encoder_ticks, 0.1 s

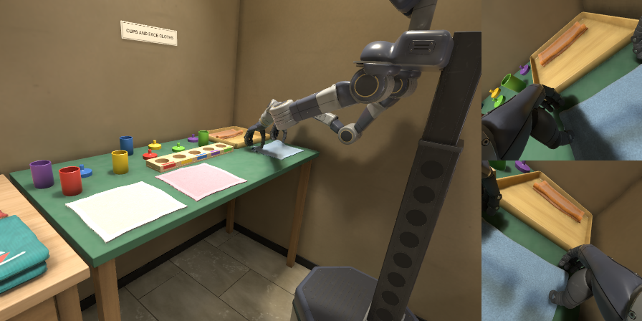R joints 13 39 -12 67 11 -70 -1, 642 -235 37, -3 5 -100, 100 0 -3, 52, tips 15 13 125, 21 81 126, 4 80 125, -13 80 122, -28 83 109. L joints -1 65 -74 48 34 -61 57, 651 -32 37, -3 -4 -100, -100 0 3, 52, tips 15 -13 124, 21 -80 125, 4 -80 125, -13 -81 121, -28 -83 110. Torso joints 575. Base. Camera -140 1089 417, 59 -74 -33, -77 -64 7
2195,2490,1915,2814,2171,1249,2037,52,15,13,125,21,81,126,4,80,125,-13,80,122,-28,83,109,2036,2792,1205,2598,2436,1358,2692,52,15,-13,124,21,-80,125,4,-80,125,-13,-81,121,-28,-83,110,575,0,0,2048

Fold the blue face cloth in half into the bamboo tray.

2195,2498,1917,2825,2172,1229,2039,52,15,13,124,21,81,126,4,81,125,-13,80,122,-28,82,109,2041,2800,1211,2615,2439,1339,2690,52,15,-13,124,21,-80,125,4,-80,125,-13,-81,122,-27,-83,110,575,0,0,2048
